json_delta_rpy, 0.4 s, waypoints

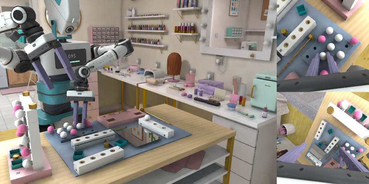R 508 -305 306, 36 25 -90, -91 -12 -39, 128. L 375 -140 40, 19 -28 -94, -82 -57 0, 27. Base. Camera 1273 -780 503, -61 74 -27, 77 64 1

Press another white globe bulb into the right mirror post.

{"right": {"position": {"x": -0.4, "y": -0.4, "z": 0.0}, "rotation": {"roll": 0.1, "pitch": 0.0, "yaw": 0.0}}, "left": {"position": {"x": 48.6, "y": 9.9, "z": 39.5}, "rotation": {"roll": -0.1, "pitch": -0.1, "yaw": 0.0}, "grip": 0.00}, "base": {"forward": -0.1, "left": -0.1, "turn_left": 0.0}}
